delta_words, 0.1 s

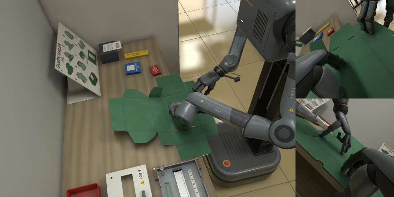R 164 971 823, -42 89 -20, -80 -46 -39, 48, tips 17 15 124, 26 79 125, 6 79 124, -13 41 67. L 40 960 677, -2 100 3, 31 4 -95, 96, tips 17 14 121, 29 -106 123, 6 -106 124, -13 -40 67. Base. Camera 1776, -9 76 64, 99 12 0

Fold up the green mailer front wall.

R left 18 up 9 near 3 tipaway 0 close 1t500500500i500500500m500500500r500500500 L right 1 down 11 near 2 tipnear 1 tipright 1t501497501i500500500m500498501r500500500
